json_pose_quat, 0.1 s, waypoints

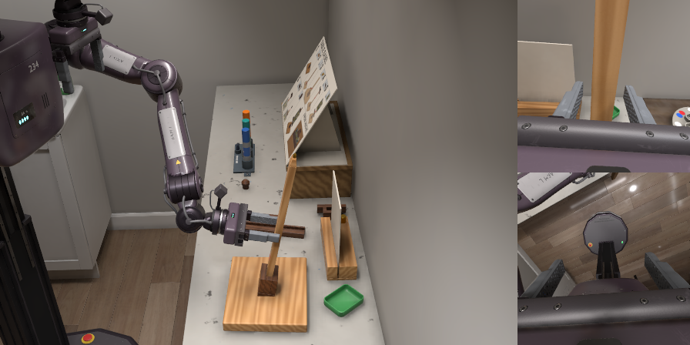R 308 -4 626, 0 0 -100, 0 -100 0, 110. L 711 78 231, 95 28 -17, 28 -96 0, 55. Base. Camera 1103 -1014 1161, -30 78 -55, 94 34 -4
{"right": {"position": [0.308, -0.004, 0.626], "rotation": [0.000, 1.000, 0.000, -0.001], "gripper": 0.110}, "left": {"position": [0.711, 0.078, 0.231], "rotation": [0.094, -0.757, -0.108, -0.638], "gripper": 0.055}, "base": [0.000, 0.000, 0.000]}

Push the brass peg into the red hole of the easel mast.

{"right": {"position": [0.308, -0.003, 0.626]}, "left": {"position": [0.689, 0.073, 0.233], "rotation": [0.090, -0.758, -0.111, -0.637]}}
